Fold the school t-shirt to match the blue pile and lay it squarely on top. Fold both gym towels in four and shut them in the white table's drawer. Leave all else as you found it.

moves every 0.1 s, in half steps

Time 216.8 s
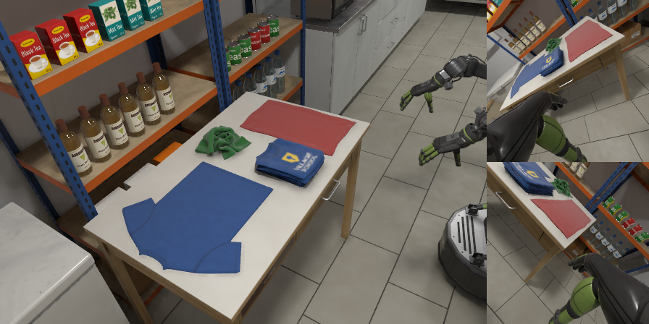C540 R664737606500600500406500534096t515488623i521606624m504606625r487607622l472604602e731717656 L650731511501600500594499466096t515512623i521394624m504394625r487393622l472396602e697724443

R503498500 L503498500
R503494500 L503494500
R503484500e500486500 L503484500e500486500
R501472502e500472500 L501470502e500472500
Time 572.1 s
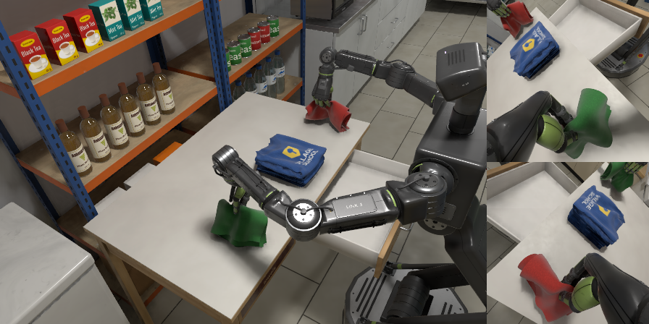C540 R568727616522591534450541423004t514529625i522548625m504548626r487548622l473549609e632685588 L472727467477592467448460425005t515474625i521454624m505454625r487453621l472451609e518686413

R510460490e505478504 L519464496e501484492
R517470482 L534472495e503490480
R524476475 L551478494
R534480459 L570482497
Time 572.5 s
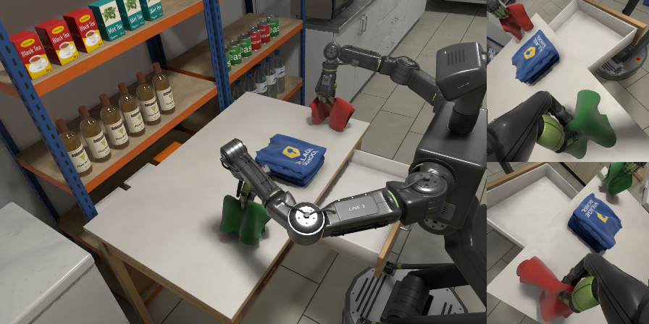C540 R572721612522591534450541424004t514529625i522548625m504548626r487548622l473549609e637682590 L481722466477591467448459425005t515474625i521454624m505454625r487453621l472451609e518683408

R546482448 L586484501
R555486436 L595486503
R557488432 L598490507
R555492431 L593494507
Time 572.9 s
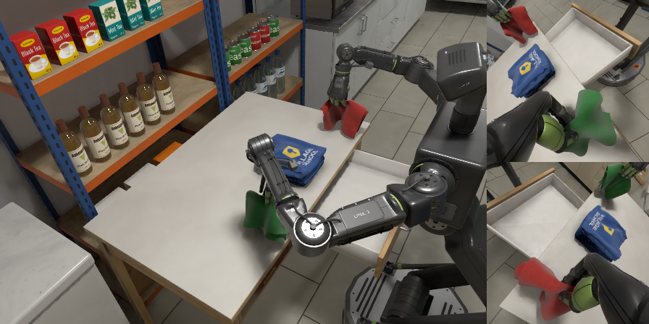C540 R583718599522591535450541424004t514529625i522548625m504548626r487548622l473549609e651683592 L501720467476591467448459425005t515474625i521454624m505454625r487453621l472451609e521684400

R551494434 L588498507
R546498435 L584500509
R542498436e543496500 L582500509e502496493
R542500436 L580498510
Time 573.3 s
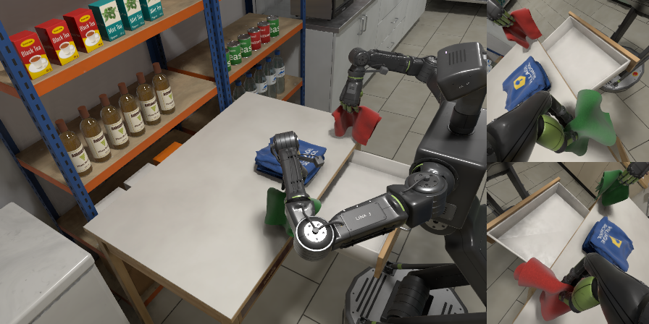C540 R592718585522591535450541424004t514529625i522548625m504548626r487548622l473549609e662684593 L518720468477591466448459425005t515474625i521454624m505454625r487453621l472451609e522685397

R540498437 L581498511
R539502438 L581502514
R537502440 L578504514
R534502442 L575504513
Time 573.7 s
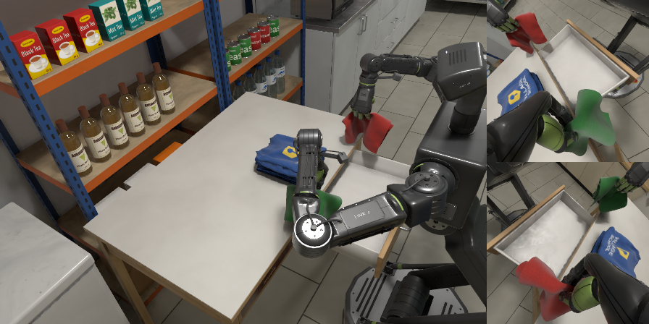C540 R601719572522591534450541424004t514529625i522548625m504548626r487548622l473549609e669684592 L535720472477591467448459425005t515474625i521454624m505454625r487453621l472451609e521685399

R531504442 L572504513
R529506443 L568504514
R529506446 L564506515
R525506451 L560506513
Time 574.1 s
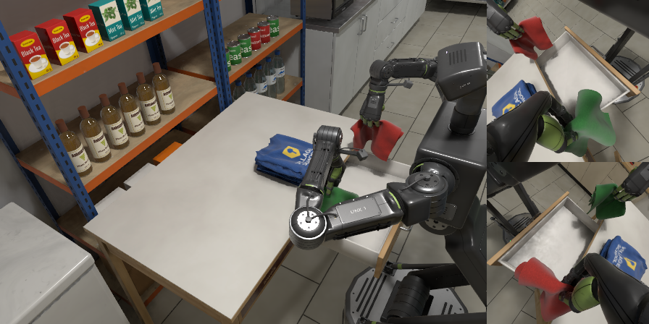C540 R607721560522591534450541423004t514529625i522548625m504548626r487548622l473549609e672684592 L550722475477591466448459425005t515474625i521454624m505454625r487453621l472451609e519685406

R522506453 L557508512
R520506457 L550508513e492496533
R517506462 L543508510
R515504466 L536506508
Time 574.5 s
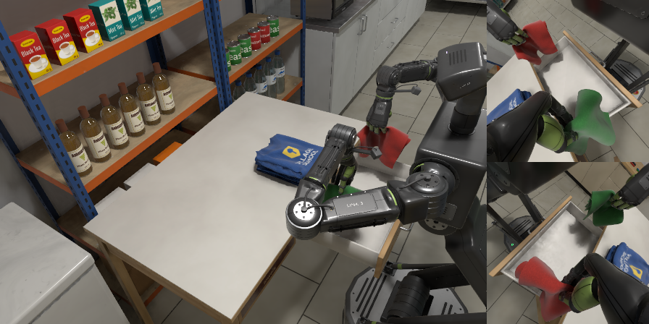C540 R611723552522591534450541423004t514529625i522548625m504548626r487548622l473549609e673684592 L560724477477591466448459425005t515474625i521454624m505454625r487453621l472451609e518685414

R512504473 L530504507
R508502484 L518502504
R502500493
hold
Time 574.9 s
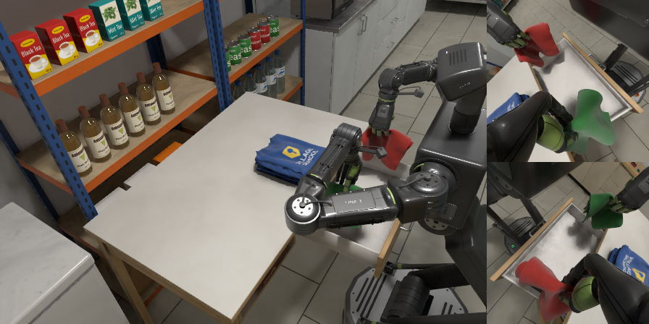C540 R612723549522591534450540423004t514529625i522548625m504548626r487548622l473549609e672685592 L563725478477591466448459425005t515474625i521454624m505454625r487453621l472451609e517686418

hold
hold
hold
L500498497
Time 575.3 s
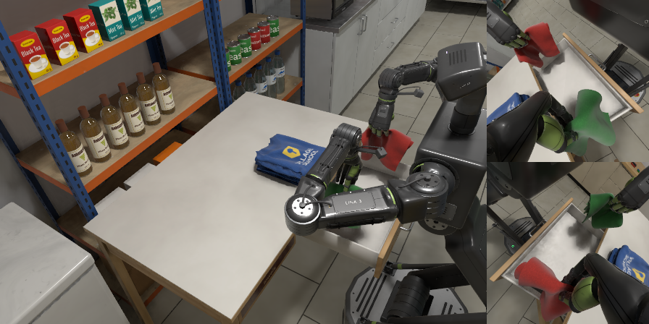C540 R612723549522591534450540423004t514529625i522548625m504548626r487548622l473549609e672685592 L563725478477591467448459425005t515474625i521454624m505454625r487453621l472451609e517686418

L499498496
hold
hold
hold
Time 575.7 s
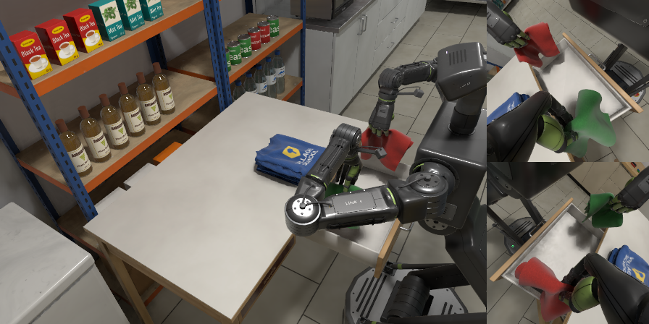C540 R612723549522591534450540423004t514529625i522548625m504548626r487548622l473549609e672685592 L563725478477591467448459425005t515474625i521454624m505454625r487453621l472451609e517686417

hold
hold
hold
hold
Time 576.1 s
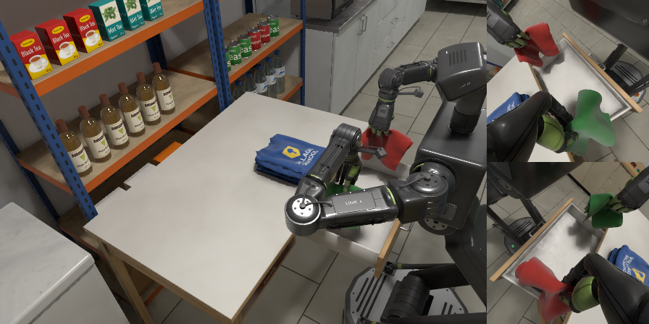C540 R612723549522591534450540423004t514529625i522548625m504548626r487548622l473549609e672685592 L563725478477591466448459425005t515474625i521454624m505454625r487453621l472451609e517686417

hold
hold
hold
hold
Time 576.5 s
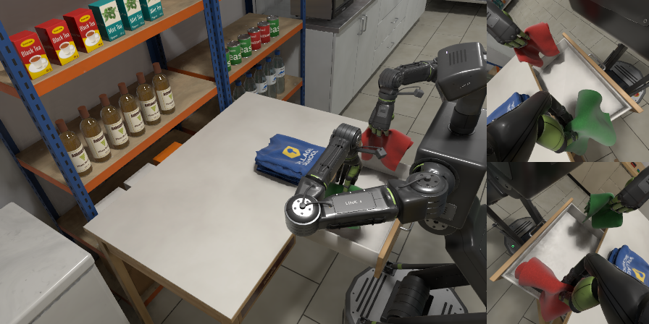C540 R612723549522591534450540423004t514529625i522548625m504548626r487548622l473549609e672685592 L563725478477591466448459425005t515474625i521454624m505454625r487453621l472451609e517686417

hold
hold
hold
hold
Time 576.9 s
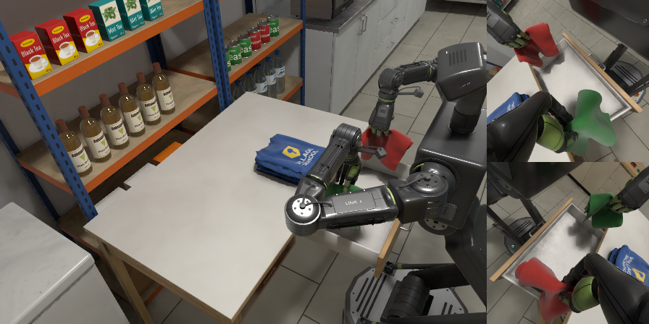C540 R612723549522591534450540423004t514529625i522548625m504548626r487548622l473549609e672685592 L563725478477591466448459425005t515474625i521454624m505454625r487453621l472451609e517686417

hold
hold
hold
hold
hold
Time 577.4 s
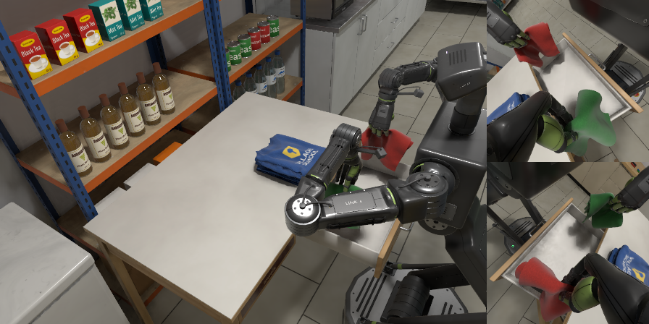C540 R612723549522591534450540423004t514529625i522548625m504548626r487548622l473549609e672685592 L563725478477591466448459425005t515474625i521454624m505454625r487453621l472451609e517686417

hold
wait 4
R508498507 L497498490
R514498515 L490498480
R518498521 L485500474
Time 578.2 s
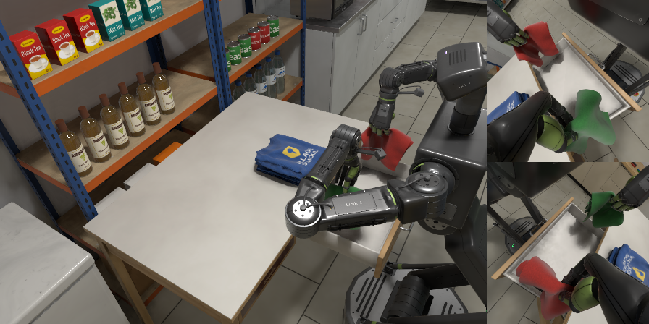C540 R613723551522591534450540423004t514529625i522548625m504548626r487548622l473549609e675684591 L561725476477591466448459425005t515474625i521454624m505454625r487453621l472451609e518686414

R519500526 L483502470
R522502529 L480502467
R524502532 L478504464
R527504532 L480508463498500501500
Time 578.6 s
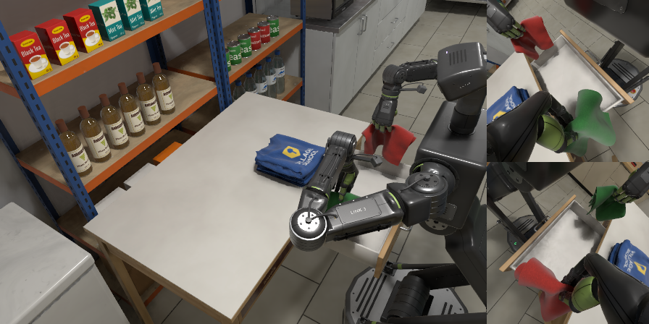C540 R617724557522592534450540423004t514529625i522548625m504548626r487548622l473549609e684683589 L557726470477592467448460425005t515474625i521454624m505454625r487453621l472451609e519686404

R528508534 L478510461
R526510535 L478512461
R526512535 L480514463
R525514534 L479516466
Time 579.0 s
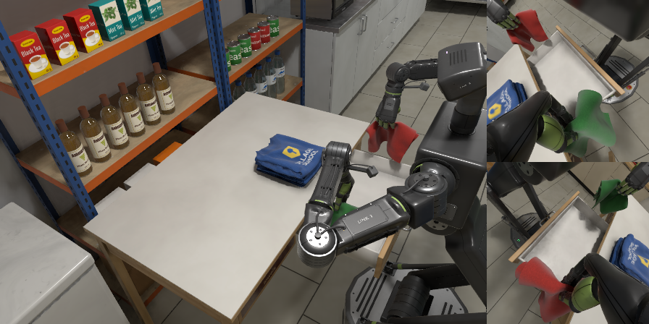C540 R623727565522592534450540423004t514529625i522548625m504548626r487548622l473549609e694682585 L552729462477591466448459425005t515474625i521454624m505454625r487453621l472451609e523687392

R525518534 L480520467
R524524532502500499500 L482528469
R523530530 L483538468
R524540529 L484546469
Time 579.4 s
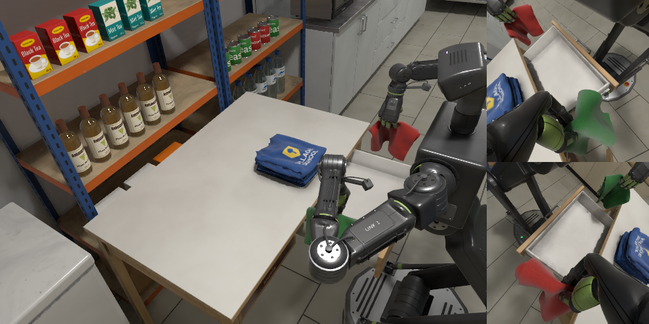C540 R628732572523591534450541424004t514529625i522548625m504548626r487548622l473549609e701680581 L548735455477591466448459425005t515474625i521454624m505454625r487453621l472451609e529688382

R523550528 L486552475
R518552521 L491552484498500501500
R511550512 L498548494497500502500
R496546495504502499500 L510542513496500505500
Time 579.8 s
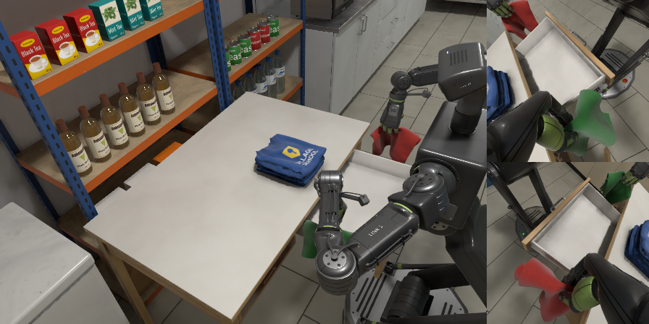C540 R632743577523591534450541424004t514529625i522548625m504548626r487548622l473549609e704679579 L546746452477591465448458425005t515474625i521454624m505454625r487453621l472451609e532691378

R484542479508502497500 L519538528496500505500
R475534464508502494500 L526532538494500505500
R470530457506502495500 L530526543494500505500e467528572
R470524457506502498500 L528520541495500504500e473526568
